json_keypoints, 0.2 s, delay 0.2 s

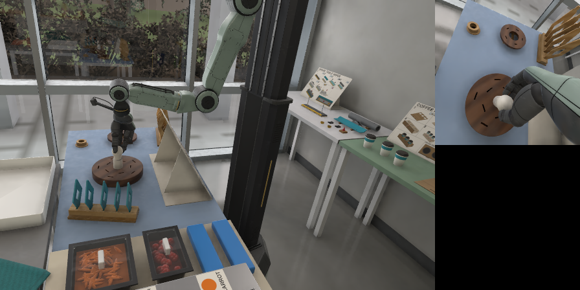R 528 -144 883, 27 34 -90, -55 -71 -44, 36, tips 18 28 149, 30 83 150, 8 83 150, -14 52 67. Base. Camera 815 974 1486, -52 -73 -44, -84 53 11
{"arm": {"points": [494.6, -184.3, 991.3, 543.0, -123.8, 895.4, 512.3, -163.5, 871.1], "thumb": [17.6, 28.1, 148.5], "index": [30.2, 83.1, 149.9], "middle": [7.7, 82.9, 149.9], "ring": [-13.6, 52.0, 67.0]}, "base": [0.0, 0.0, 0.000]}

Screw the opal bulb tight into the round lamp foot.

{"arm": {"points": [477.8, -160.4, 991.1, 544.4, -136.3, 892.0, 509.4, -148.8, 874.1], "thumb": [20.7, 43.0, 145.5], "index": [29.5, 78.2, 148.6], "middle": [7.7, 76.8, 147.7], "ring": [-13.6, 52.1, 66.9]}}
